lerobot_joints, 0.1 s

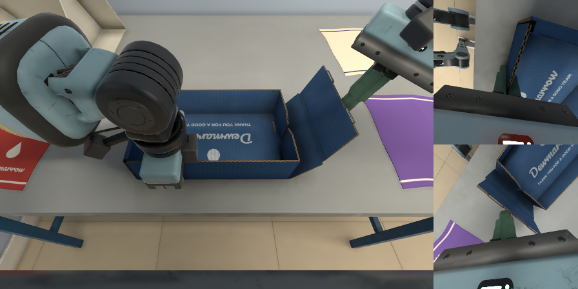R joints 129 54 -71 115 -73 96 -81, 467 -214 134, 0 24 -97, 58 79 20, 0. L joints 126 28 -87 125 91 -92 7, 391 74 19, 1 0 -100, 100 1 1, 2. Torso joints 257. Base. Head 0 56. Camera 229 0 365, 56 0 -83, 0 -100 0
{"right_j1.pos": 128.9, "right_j2.pos": 54.4, "right_j3.pos": -71.1, "right_j4.pos": 114.5, "right_j5.pos": -73.0, "right_j6.pos": 96.1, "right_j7.pos": -80.8, "right_grip.pos": 0, "left_j1.pos": 126.2, "left_j2.pos": 28.2, "left_j3.pos": -87.5, "left_j4.pos": 125.0, "left_j5.pos": 91.1, "left_j6.pos": -91.9, "left_j7.pos": 7.1, "left_grip.pos": 2, "t1.pos": 256.8, "forward.pos": 0.0, "left.pos": 0.0, "turn_left.pos": 0.0, "pan.pos": 0.0, "tilt.pos": 56.1}

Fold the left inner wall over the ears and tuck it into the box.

{"right_j1.pos": 130.9, "right_j2.pos": 50.3, "right_j3.pos": -71.9, "right_j4.pos": 113.8, "right_j5.pos": -73.7, "right_j6.pos": 99.0, "right_j7.pos": -85.1, "right_grip.pos": 0, "left_j1.pos": 125.7, "left_j2.pos": 28.4, "left_j3.pos": -87.8, "left_j4.pos": 124.9, "left_j5.pos": 90.6, "left_j6.pos": -91.5, "left_j7.pos": 6.9, "left_grip.pos": 0, "t1.pos": 256.4, "forward.pos": -0.1, "left.pos": 0.0, "turn_left.pos": 0.0, "pan.pos": 0.0, "tilt.pos": 56.1}
